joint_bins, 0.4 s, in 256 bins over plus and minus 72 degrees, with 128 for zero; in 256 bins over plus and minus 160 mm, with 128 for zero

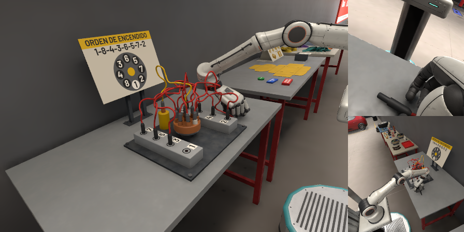R joints -19 73 47 -137 -124 67, 614 149 825, 0 -26 -97, -100 -1 0, 15, tips 25 41 155, 25 93 157, 9 62 105, -14 57 94, -30 55 86. Torso joints 587. Base. Camera 178 1125 1328, 61 -67 -43, -76 -65 -7

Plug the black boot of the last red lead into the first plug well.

128 132 122 132 122 139 29 128 128 128 128 128 128 128 128 128 128 128 128 128 128 127 128 128 128 128
